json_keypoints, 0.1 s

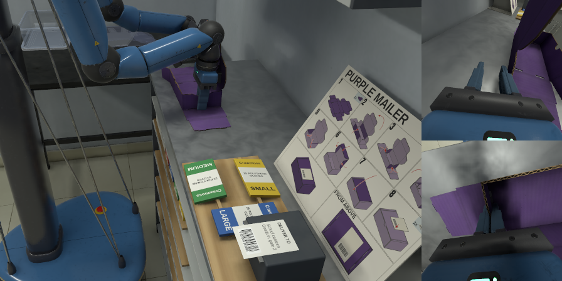R 439 -99 16, -10 0 -100, -2 100 0, 7. L 532 153 31, 23 -90 -37, -97 -25 0, 36. Base. Camera 170 -1210 637, 22 81 -55, 97 -24 4
{"right": {"points": [450.6, -98.4, 135.4, 439.4, -112.0, 15.9, 438.8, -85.2, 15.9]}, "left": {"points": [504.1, 261.3, 75.6, 505.0, 146.3, 31.4, 558.9, 160.2, 31.4]}, "base": [0.0, 0.0, 0.000]}

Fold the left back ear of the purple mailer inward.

{"right": {"points": [451.9, -99.2, 121.0, 439.5, -112.5, 1.7, 438.9, -86.7, 1.7]}, "left": {"points": [497.2, 245.3, 74.7, 482.3, 131.6, 29.8, 537.6, 137.9, 29.9]}, "base": [-0.1, 0.0, 0.000]}
